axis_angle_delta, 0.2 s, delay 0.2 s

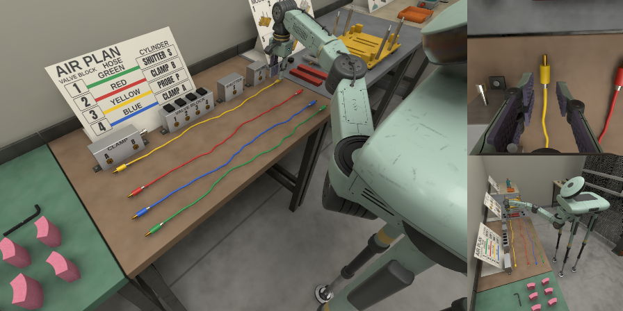R 772 -398 48, 0 0 -100, -100 3 0, 30. Base. Camera 167 397 608, 51 -44 -74, -68 -74 -2

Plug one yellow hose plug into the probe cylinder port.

position: 0.0 0.0 -2.8; rotation: -0.77 -0.36 0.52 0.5
